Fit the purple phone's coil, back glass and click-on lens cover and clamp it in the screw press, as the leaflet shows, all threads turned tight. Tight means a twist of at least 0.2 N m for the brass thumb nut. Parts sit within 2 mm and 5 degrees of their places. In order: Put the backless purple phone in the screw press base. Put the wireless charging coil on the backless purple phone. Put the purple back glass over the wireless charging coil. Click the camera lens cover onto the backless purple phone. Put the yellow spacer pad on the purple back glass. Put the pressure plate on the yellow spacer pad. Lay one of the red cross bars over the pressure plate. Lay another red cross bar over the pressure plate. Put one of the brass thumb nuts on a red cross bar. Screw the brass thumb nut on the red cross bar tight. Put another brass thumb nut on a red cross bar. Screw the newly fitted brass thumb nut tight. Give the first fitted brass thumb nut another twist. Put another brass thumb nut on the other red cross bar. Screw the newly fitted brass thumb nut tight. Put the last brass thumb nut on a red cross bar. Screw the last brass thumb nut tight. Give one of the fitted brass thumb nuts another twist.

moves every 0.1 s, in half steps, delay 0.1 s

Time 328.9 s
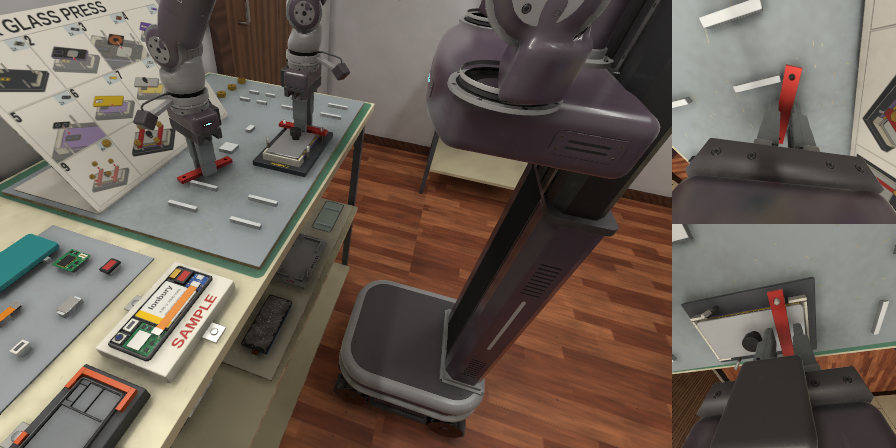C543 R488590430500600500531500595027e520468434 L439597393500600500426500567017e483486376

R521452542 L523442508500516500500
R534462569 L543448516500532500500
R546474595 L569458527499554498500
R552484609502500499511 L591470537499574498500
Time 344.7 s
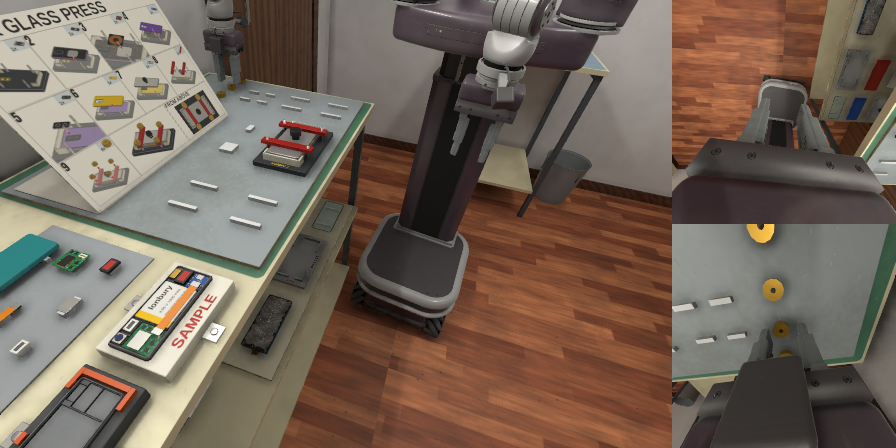C543 R429597503500600500404500527038e477489498 L566578384499600500410499544040e592460409

R504522500
R502512501
R502506501
hold
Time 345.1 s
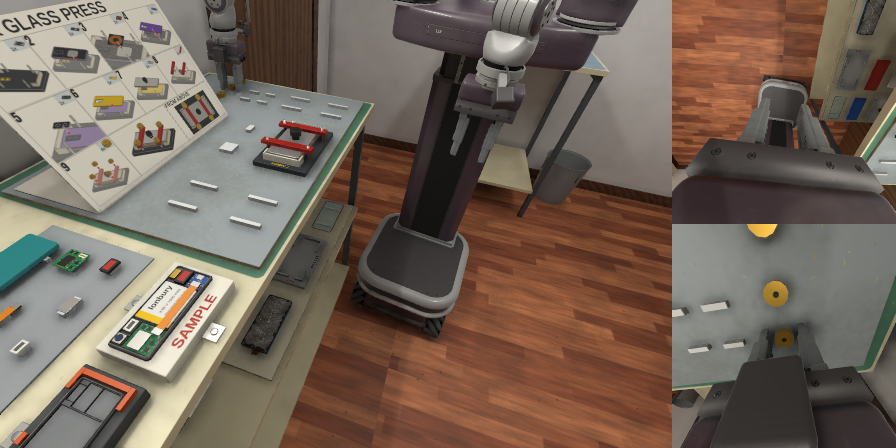C543 R429601502500600500404500527038e476492498 L566578384499600500410499544040e592460409

hold
R502504501500500500462
hold
hold
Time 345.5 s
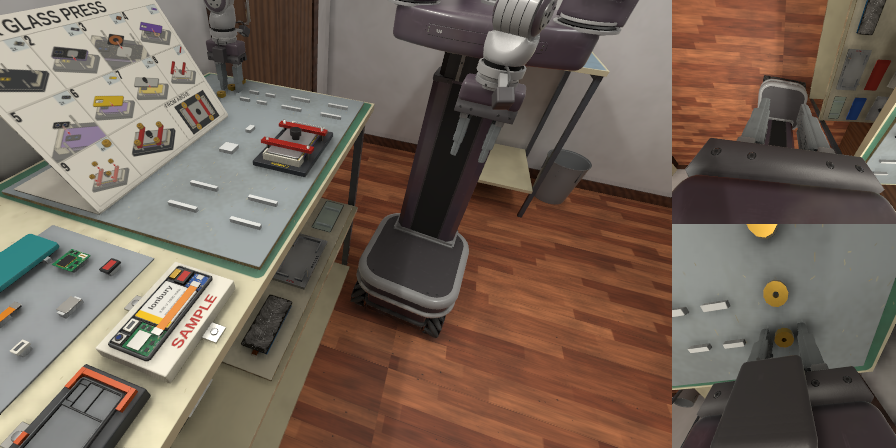C543 R430601502501600500404501527025e476492498 L566578384499600500410499544040e592461409

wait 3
R502496501
R502484501
R502462501
R504444500500498500500
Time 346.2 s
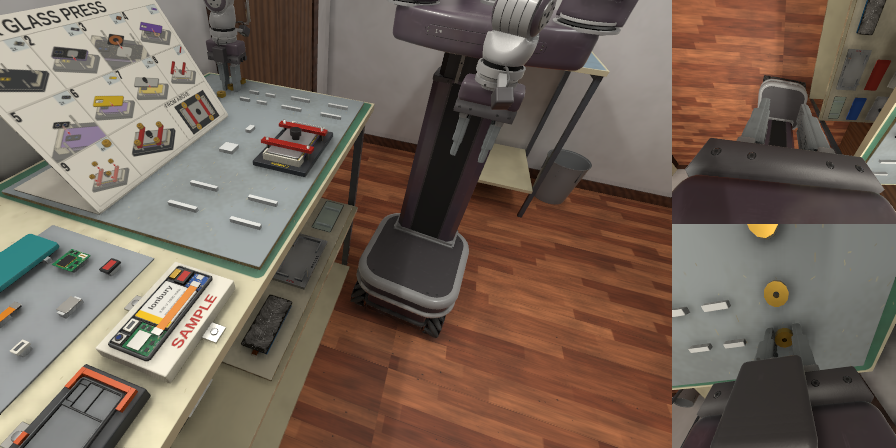C543 R429599502500600500404500527025e477489498 L565578384500600500410499544040e592461409

R513436490500490500500
R520438476500478500500
R534452451500456500500
R549466429500434500500
